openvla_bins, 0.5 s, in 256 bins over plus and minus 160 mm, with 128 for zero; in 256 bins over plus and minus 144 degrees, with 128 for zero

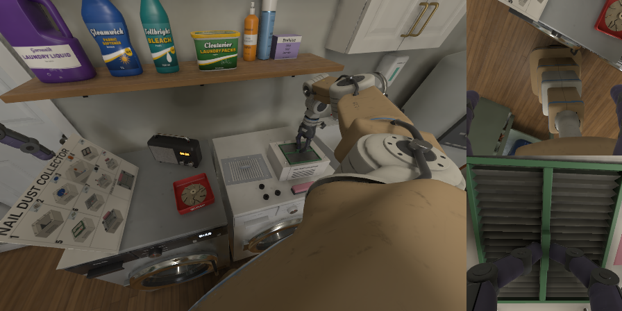R 333 -32 775, 0 75 66, 18 65 -74, 1, tips 0 -8 146, 0 10 146. L -341 31 197, 0 72 70, 71 -49 51, 126, tips 0 75 146, 0 -74 147. Base. Head -45 44. Camera 645, 0 -72 -70

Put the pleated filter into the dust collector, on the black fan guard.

128 135 133 128 128 128 0 128 128 128 128 128 128 128 128 128 128 128 128 255 128 128 128 128 128 128 128 128 128 128 128
